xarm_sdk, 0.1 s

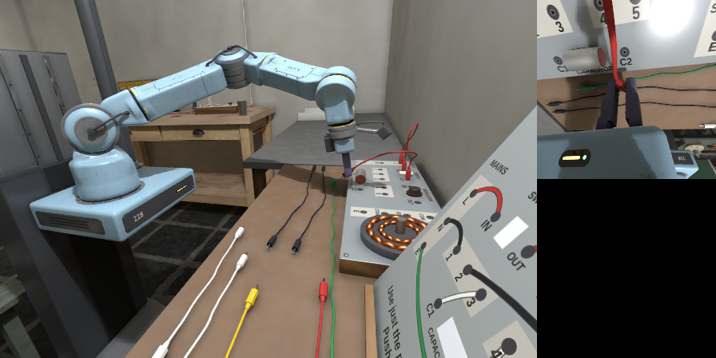R 675 150 80, 17 4 -99, 8 -100 -3, 11. Base. Camera 693 -494 304, -31 88 -35, 95 31 -7
arm.set_servo_cartesian([675.1, 149.8, 79.6, -178.5, -9.8, 4.4])
arm.set_gripper_position(128)
base.move(0.0, 0.0, 0.0)

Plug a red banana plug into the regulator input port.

arm.set_servo_cartesian([696.2, 153.3, 92.1, -178.3, -19.5, 5.9])
arm.set_gripper_position(0)
base.move(0.0, -0.1, 0.0)
